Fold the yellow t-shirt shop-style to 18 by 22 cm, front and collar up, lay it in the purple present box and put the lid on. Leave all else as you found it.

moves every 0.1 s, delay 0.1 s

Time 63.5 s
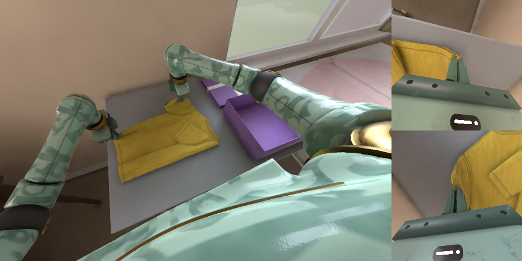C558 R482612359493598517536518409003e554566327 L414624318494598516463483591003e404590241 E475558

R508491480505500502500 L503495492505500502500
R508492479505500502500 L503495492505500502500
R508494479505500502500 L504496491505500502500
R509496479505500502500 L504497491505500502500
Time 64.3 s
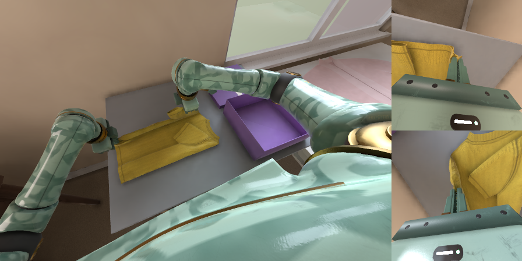C558 R489607341488594532535534413003e568567326 L418622311488594531465467588003e401594230 E475558

R509504478505500502500 L503502491505500502500
R508505479505499502500 L504503492505500502500
R508507480505500502500 L502503494505500502500
R508509481505500501500 L502504495505500502500
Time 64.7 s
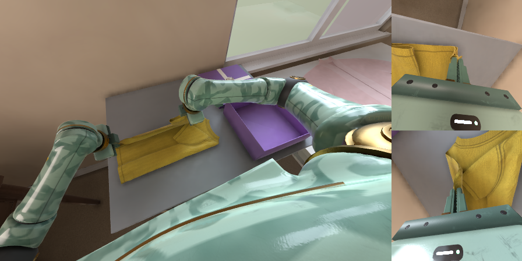C558 R493609332484591539534542416003e572569324 L419623307485591538466459585003e400596224 E475558

R508511481505500501500 L502505496506500502500
R507513482505500502500 L501505497506500502500
R507515484505500502500 L501505498505500502500
R506517486505500502500 L501505499505500502500
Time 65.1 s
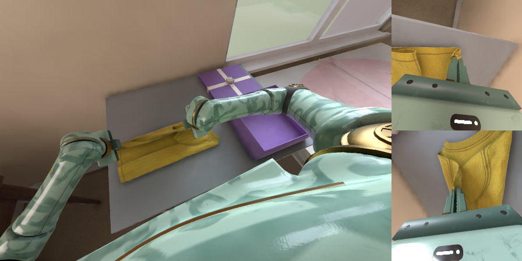C558 R496614324482587545532549419003e575573321 L419625306482587545467451581003e400597218 E475558

R505518489505500501500 L500506501504500502500
R504517491504500501500 L499506502504500502500
R503516494503500501500 L498505502503500501500
R502515495503500501500 L498504502502500501500
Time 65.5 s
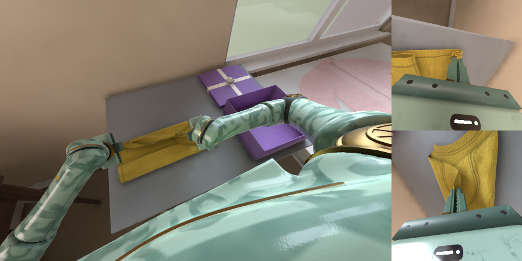C558 R498622319480584551531554422003e578579317 L419628306480584550469446578003e400598215 E475558

R501513496 L499503502502500501500
R501509498502499501500 L500502502
R501507498 L499502502501500500500
R501505499 L500501502501500500500
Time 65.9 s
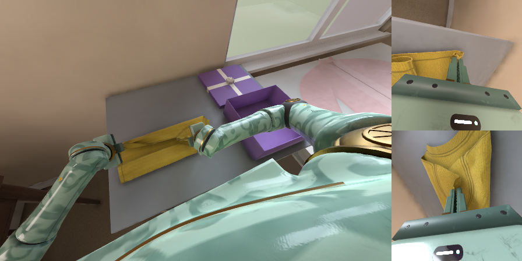C558 R499627318479582553531557424003e579582315 L419629308479583552469444577003e400598214 E475558

hold
hold
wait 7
R501499497494501498517 L501499497494500498517
R502497495487501495500 L502497494487500495500
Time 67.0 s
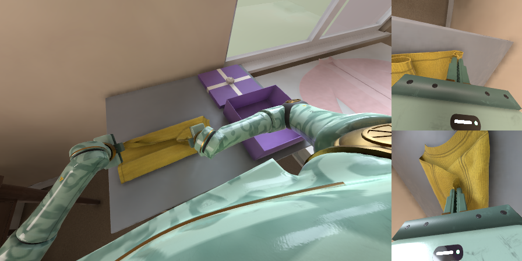C558 R499628318479582553531557424003e579582314 L419629308479583553469444577003e400598214 E475558

R503496494484501494500 L503496493485500494500
R503496493484501494500 L503497494486500495500e505499518
R501497495490500497500 L502497496491500497500e504500512
R500498498497500499500
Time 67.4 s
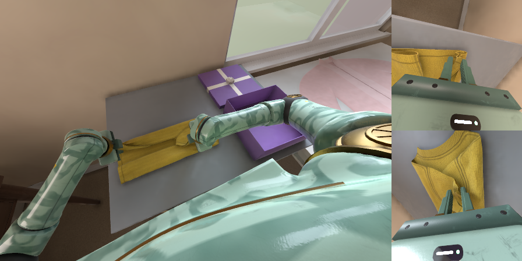C558 R500627316487593535534537414020e577579317 L420628305486592535466462586020e402598221 E475558

R501499500
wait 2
R500500500
hold
R500500500
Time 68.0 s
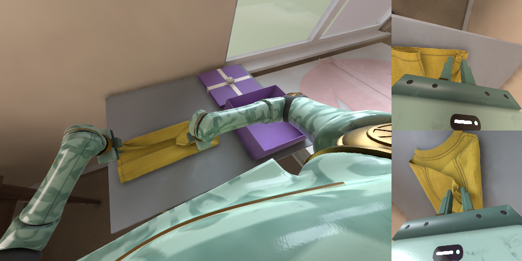C558 R500626315487594532534535413020e577578318 L420628305487594532465465587020e402598222 E475558

hold
R500500500
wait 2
R501499497498500499525 L502499497497500499525
R502499494495500498500 L503499493495500498500
R504498490491500497500 L505499488492500496500
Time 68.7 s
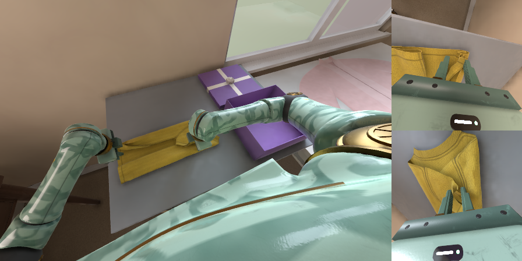C558 R500627315488595530535532412035e577578318 L420628304488595530465468588045e402597223 E475558

R506498486489500496500 L508498483489500495500
R508498484490499496500 L509498480490500496500
R508498484492500497500 L510498479493500497500
R507497485493500497500 L510498480495500498500
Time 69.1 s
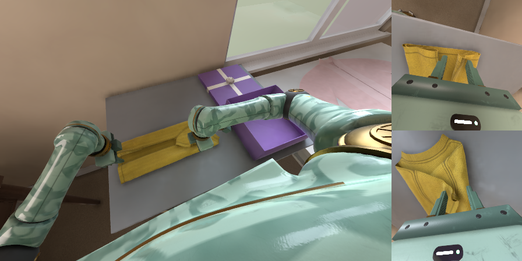C558 R503626309493598516537518409045e577576319 L424627297493598517463482591045e401596224 E475558

R505496487494500498500 L509497481496500499500e496498495
R503492492495500498500 L507492484496500499500
R502487496496500498500 L506487487497501498500
R501483497496500499500 L505482490497500498500
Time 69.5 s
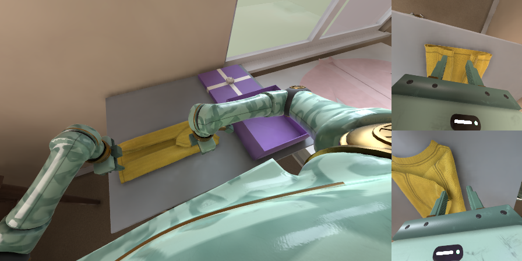C558 R505623305497600508537509407045e577574320 L427625289495599512463487592045e398595222 E475558

R500481498496500499500 L504479492497500499500
R501482501497500499500 L503480494497500499500e480474512
R501484503497500499500 L503483496497500499500
R503486508 L502485498
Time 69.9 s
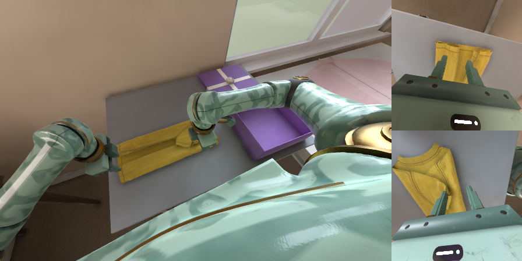C558 R506616304498600503537504407045e576568323 L429617286497600508463492593045e391586226 E475558

R505487513498500499500 L503485499498500499500
R506488517 L505486500
R506490518 L505489501499500499500
R505493515499500500500 L504492501499500499500
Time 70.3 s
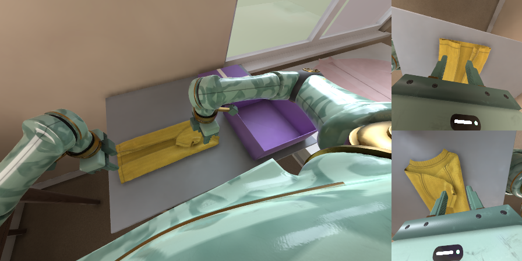C558 R508611310500600501537501407045e578563325 L430611286498600506463494593045e387579230 E475558

R503495510 L503495500
R502497505 L501497500
hold
hold
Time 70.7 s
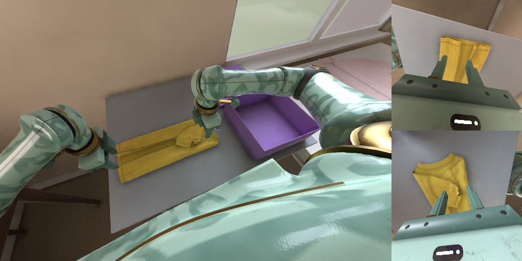C558 R509609314500600500537500407045e581561325 L431609286499600505463495593045e386577232 E475558

hold
R497500501501500500492 L498500504500500500492
R495501502 L495501509
R491502505502500500492 L490503515501500501492e500499504
R488503507503500501492 L487505520502500501500e502501504
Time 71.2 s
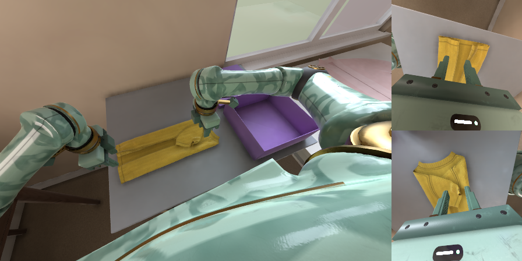C558 R508609315500600501537501407037e580561325 L430609288499600505463495593037e387577233 E475558

R486505508504500502492 L485507522503500501492
R487508508504500502492 L486509522503500501500
R488510507504500501492 L488511520503500501492
R489511506504500501492e492513496 L489513518503500501500
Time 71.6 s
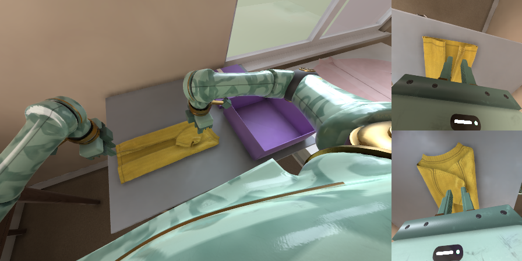C558 R502611318498600506537506407021e575564326 L424612297497600508463492593021e389579235 E475558

R491513506504500502493 L490514515503500502494
R493514505504501502494 L491515513503500502500
R494516505503500501497 L494517510503500501497e512516498
R494518504502500500497 L495520508e513516497
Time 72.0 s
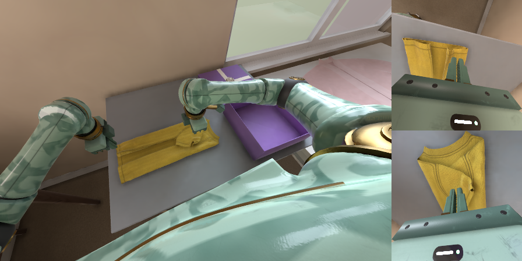C558 R498617321496599511536512408005e572570324 L419618305495599511463488592005e393584235 E475558

R496521503 L496522506e511514496
R498521500 L499521502e509511495
R503517492 L503517493
R508510483 L507511485
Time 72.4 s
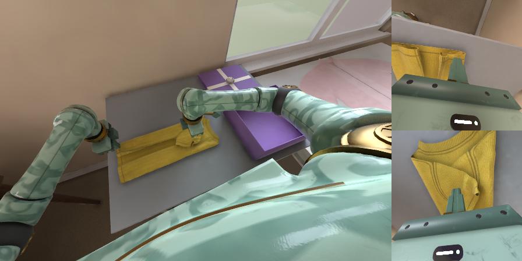C558 R496626322496599512536513408000e571575321 L418627307495599512463487592000e398590233 E475558

R511505477 L509505479
R511502475 L510501478
R510501476 L509500479
R509498480 L508498482
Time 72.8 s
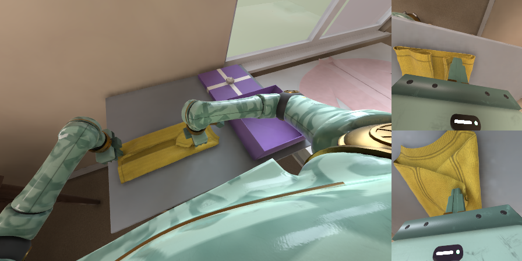C558 R500629313495599513536514408000e574577319 L421631299495599513464486592000e397592227 E475558

R507490486499500500500 L509491486498500500500
R506482491497499499500 L510482490497500499500
R505479497496497498500 L509479496497497498500e494489512
R504480502497494498500 L508480500496494498500e495488516
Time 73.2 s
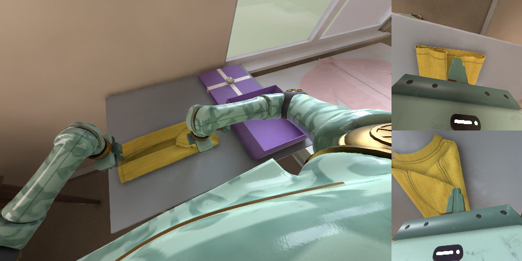C558 R503625307496599511537512408000e576575320 L425627293495599511463488592000e395590225 E475558

R504483507497492498500 L508482502496492498500
R504485511496490498500 L508483503496490498500
R502486517496489499500 L508484503497489498500
R501487521497489499500 L508486504497489498500
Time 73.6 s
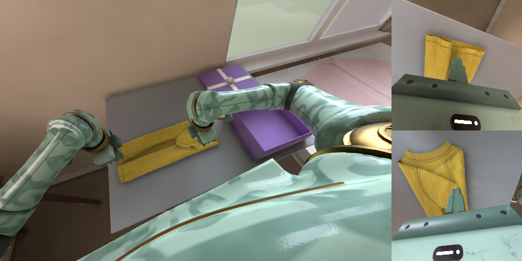C558 R505618310498600506548506412000e577570323 L429619294497600505452494588000e392585232 E475558

R501490525497490498500 L508488504497490498500
R501493527497491498500e500497502 L508490505497491498500
R500495522498493499500 L506493504498493499500
R500497514499495500500 L503496503499495499500
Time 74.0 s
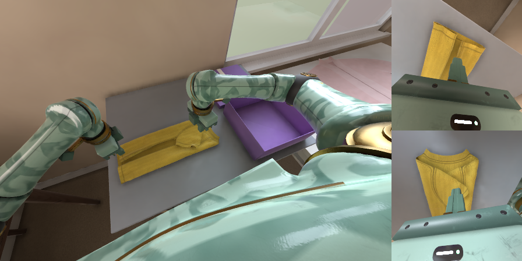C558 R505613320500600501561501420000e578566324 L432614295499600501439499580000e391578239 E475558

R500498507500498500500 L501498501
hold
hold
B500499500
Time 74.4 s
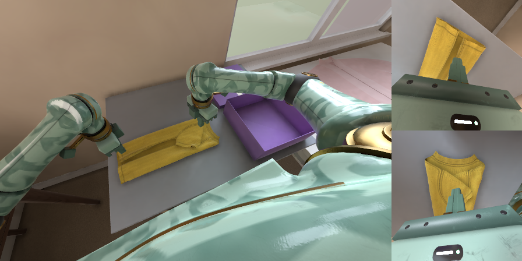C558 R505613324500600500564500423000e578566324 L433613296500600500436500577000e391577240 E475558

B496494500
B491485500
R502499499 B488478500
L503498499500500501500 B488479500
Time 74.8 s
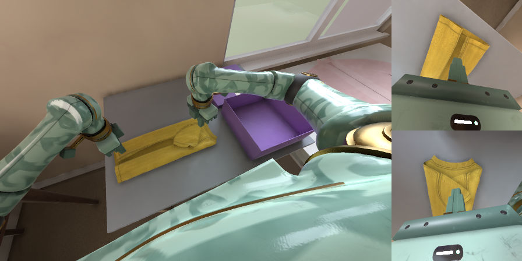C558 R506613324500600500564500423000e577566324 L433613296501600500436500577000e390577241 E475558

B493487500
hold
L497501500
hold
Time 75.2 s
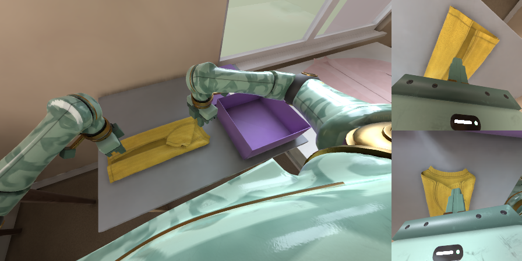C558 R505613324500600500564500423000e578566324 L433613296500600500436500577000e391577241 E475558

hold
hold
hold
R499500500500500500540 L500500500500500500540
